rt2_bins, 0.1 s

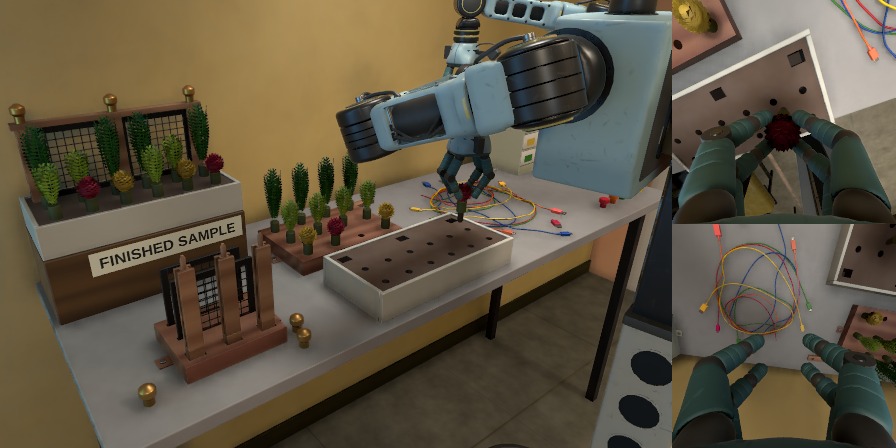R 482 -290 302, 0 0 -100, 0 100 0, 39, tips 19 -28 131, 19 27 131, -19 27 131, -19 -27 131. L 320 -59 165, 1 1 -100, -55 -84 -1, 19, tips 19 16 131, 19 -20 131, -19 -19 131, -19 17 131. Base. Camera -190 871 552, 63 -66 -41, -73 -69 0

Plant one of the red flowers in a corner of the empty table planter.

0 128 128 128 128 128 128 165 128 128 128 128 128 128 128 128 128 128 128 128 119 123 123 128 128 123 244 128 128 128 128 128 128 128 128 128 128 128 128 128 128 128
